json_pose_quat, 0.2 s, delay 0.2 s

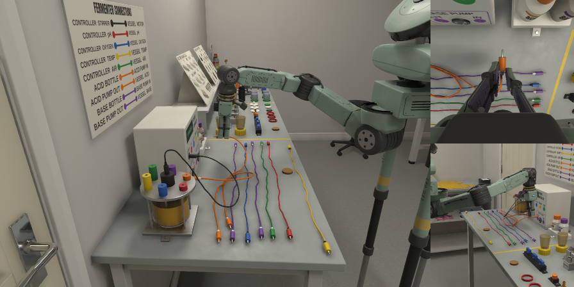R 765 -163 115, 10 -7 -99, -2 -100 6, 13. Base. Camera 692 969 528, 9 -92 -37, -100 -8 -4
{"arm": {"position": [0.765, -0.163, 0.115], "rotation": [0.033, 0.998, -0.007, 0.049], "gripper": 0.013}, "base": [0.000, 0.000, 0.000]}

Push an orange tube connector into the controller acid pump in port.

{"arm": {"position": [0.783, -0.063, 0.094], "rotation": [0.002, 0.997, 0.006, 0.075], "gripper": 0.000}}
